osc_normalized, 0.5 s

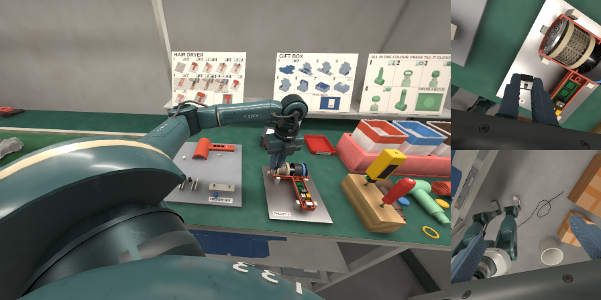R 281 -307 374, 0 0 -100, 0 -100 0, 110. L 480 220 145, -1 0 -100, 85 -53 -1, 15. Base. Head 47 39. Camera 88 63 521, 53 57 -63, 73 -68 0

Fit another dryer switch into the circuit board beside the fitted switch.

[0.000, 0.000, 0.000, 0.000, 0.000, 0.000, -1.00, 0.284, -0.481, -0.058, -0.005, -0.010, -0.385, 1.00, 0.000, 0.000, 0.000, 0.000, 0.000]
